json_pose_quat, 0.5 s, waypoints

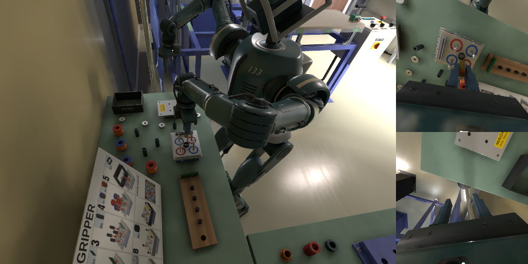R 258 -431 156, 0 0 -100, 95 30 0, 50. L 349 23 156, -1 0 -100, 12 99 0, 15. Base. Camera 554 527 728, -31 -61 -73, -91 41 4
{"right": {"position": [0.258, -0.431, 0.156], "rotation": [0.000, -0.592, -0.806, -0.001], "gripper": 0.050}, "left": {"position": [0.349, 0.023, 0.156], "rotation": [0.003, -0.062, -0.998, -0.001], "gripper": 0.015}, "base": [0.000, 0.000, 0.000]}

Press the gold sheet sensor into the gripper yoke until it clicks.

{"left": {"position": [0.347, 0.017, 0.132], "rotation": [0.002, -0.063, -0.998, -0.002], "gripper": 0.000}}
